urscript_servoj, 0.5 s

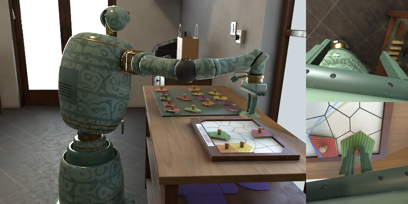R joints 104 100 -78 70 130 -122 -136, 329 -719 887, 0 1 -100, 52 86 1, 14. L joints 0 -1 3 104 34 -107 71, 348 255 492, -1 0 -100, 65 -76 0, 110. Torso joints 172. Base. Camera -758 -1239 1243, 68 68 -28, 71 -70 2
servoj([1.8073, 1.7494, -1.3628, 1.2295, 2.2753, -2.1362, -2.3804]) # right
rq_move(222) # right
servoj([0.0067, -0.0136, 0.0563, 1.8191, 0.5989, -1.8634, 1.2357]) # left
rq_move(0) # left
set_torso([0.172])
set_base([0.000, 0.000, 0.0000])

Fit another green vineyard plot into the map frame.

servoj([1.8053, 1.7236, -1.3911, 1.1041, 2.2266, -2.0742, -2.5428]) # right
rq_move(254) # right
set_base([0.000, 0.000, 0.0001])
